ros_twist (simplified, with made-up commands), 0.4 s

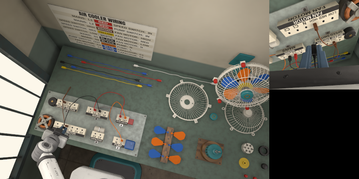R 358 270 146, 49 6 -87, 18 97 17, 11. Base. Camera 359 -116 1255, 26 6 -96, 24 -97 0

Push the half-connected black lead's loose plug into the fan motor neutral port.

twist: {linear: {x: -0.026, y: -0.011, z: -0.117}, angular: {x: -0.36, y: -0.12, z: 0.34}}
gripper: {position: 0.000}
cmd_vel: {linear: {x: 0.000, y: 0.000}, angular: {z: 0.000}}
